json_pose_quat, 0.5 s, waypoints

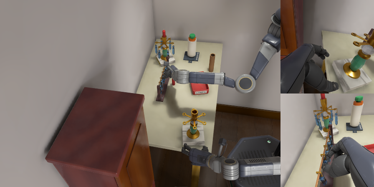R 646 -328 104, 61 -30 -73, -44 -90 0, 0, tips 15 35 124, 16 57 125, 6 44 69, -10 41 61, -22 40 55. L 548 156 72, -4 -77 -64, -99 12 -9, 76, tips 15 -1 125, 24 -92 126, 6 -92 125, -10 -40 66, -21 -39 60. Base. Camera 724 829 1215, 5 -68 -73, -99 5 -11
{"right": {"position": [0.646, -0.328, 0.104], "rotation": [0.081, 0.906, -0.210, 0.358], "gripper": 0.000, "thumb": [0.015, 0.035, 0.124], "index": [0.016, 0.057, 0.125], "middle": [0.006, 0.044, 0.069], "ring": [-0.010, 0.041, 0.061], "little": [-0.022, 0.040, 0.055]}, "left": {"position": [0.548, 0.156, 0.072], "rotation": [0.289, 0.588, -0.690, 0.308], "gripper": 0.076, "thumb": [0.015, -0.001, 0.125], "index": [0.024, -0.092, 0.126], "middle": [0.006, -0.092, 0.125], "ring": [-0.010, -0.040, 0.066], "little": [-0.021, -0.039, 0.060]}, "base": [0.000, 0.000, 0.000]}

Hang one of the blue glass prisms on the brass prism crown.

{"right": {"position": [0.610, -0.308, 0.117], "rotation": [0.055, 0.924, -0.144, 0.351], "thumb": [0.015, 0.041, 0.123], "index": [0.017, 0.052, 0.124], "middle": [0.006, 0.044, 0.070], "ring": [-0.010, 0.041, 0.060], "little": [-0.021, 0.040, 0.056]}, "left": {"index": [0.024, -0.091, 0.126], "middle": [0.007, -0.092, 0.126]}}
